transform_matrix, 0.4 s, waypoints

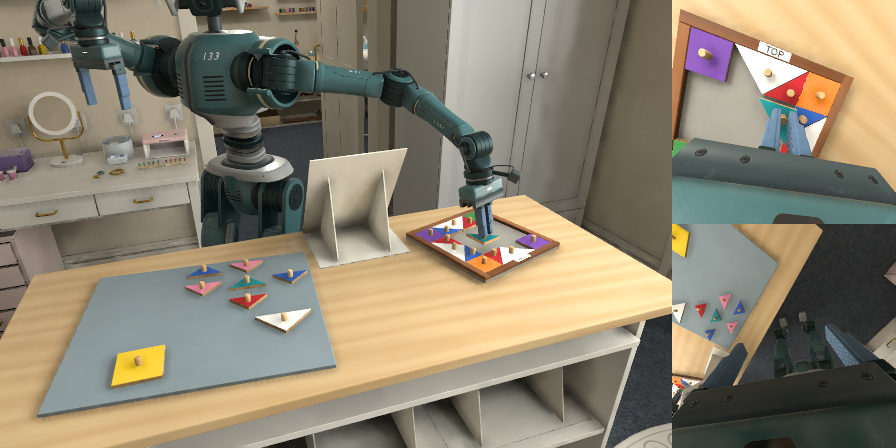R 416 18 405, 0 0 -100, 0 -100 0, 110. L 14 784 71, 9 23 -97, 94 -35 0, 11. Base. Camera 1074 1006 613, -76 -47 -45, -51 86 -4
right matrix: 1.000 0.000 0.000 0.416 0.000 -1.000 0.001 0.018 0.000 -0.001 -1.000 0.405; gripper: 0.110
left matrix: 0.334 0.938 0.090 0.014 0.909 -0.346 0.231 0.784 0.248 0.005 -0.969 0.071; gripper: 0.011
base: 0.000 0.000 0.000

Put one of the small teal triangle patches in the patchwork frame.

right matrix: 1.000 0.000 0.000 0.416 0.000 -1.000 0.000 0.018 0.000 0.000 -1.000 0.404
left matrix: 0.333 0.939 0.089 0.014 0.910 -0.345 0.231 0.784 0.248 0.004 -0.969 0.052; gripper: 0.000
